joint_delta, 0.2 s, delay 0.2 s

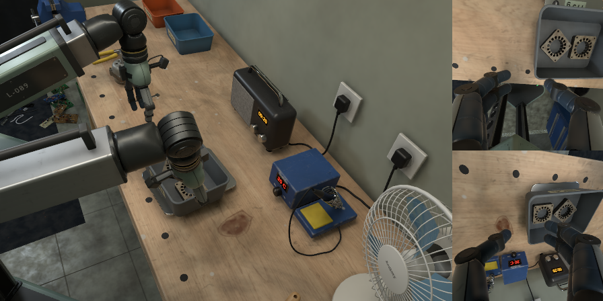R joints -38 99 226 17 -89 -102, 542 303 175, -5 33 -94, -78 58 25, 49, tips 0 -34 146, 12 33 147, -12 33 147. L joints 52 106 25 7 -106 90, 335 487 179, 8 -8 -99, 76 -64 11, 50, tips 0 34 146, 12 -33 147, -12 -33 146. Torso joints 671. Camera 732 -189 830, -17 68 -71, 95 31 7

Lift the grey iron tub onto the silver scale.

R500501499500498500501t500500500i500500500m500501500 L500500501499498500501t500500500i500500500m500500500
